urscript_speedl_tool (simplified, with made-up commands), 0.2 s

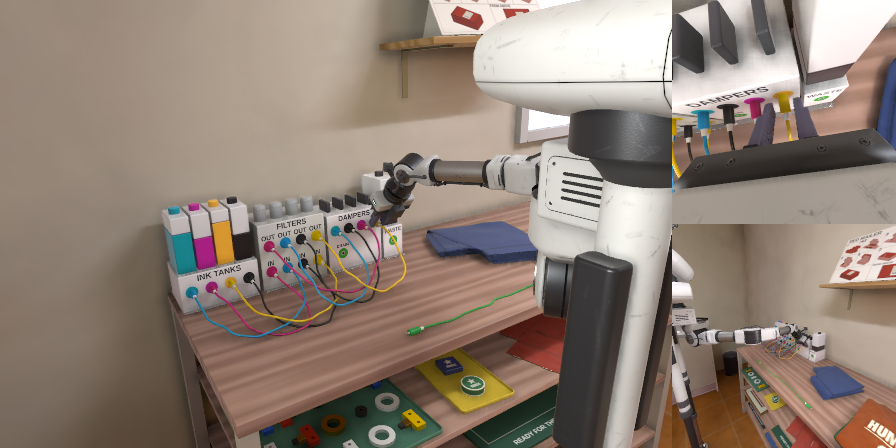R 95 404 1261, -32 75 58, 87 -1 49, 27. Base. Camera 532, -2 31 95, 100 6 0

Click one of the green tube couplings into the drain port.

speedl(in_tool([0.000, -0.006, -0.118, 0.08, 0.01, -0.09]), a=5)
rq_move(193)
set_base([0.000, 0.000, 0.00])
